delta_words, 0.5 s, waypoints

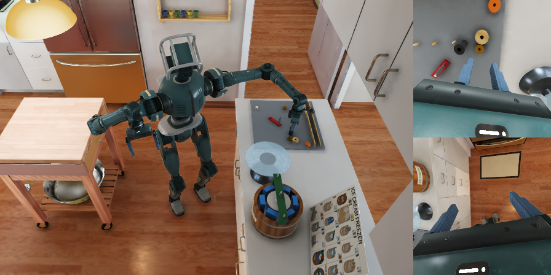R -292 1135 981, 21 91 -37, -97 15 -19, 110. L 521 1368 1369, 0 100 -1, -31 -1 -95, 36. Base. Camera 1507, 0 73 68, 100 0 0

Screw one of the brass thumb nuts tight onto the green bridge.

R right 0 L right 1 down 80 away 8 ccw 2 B500500500
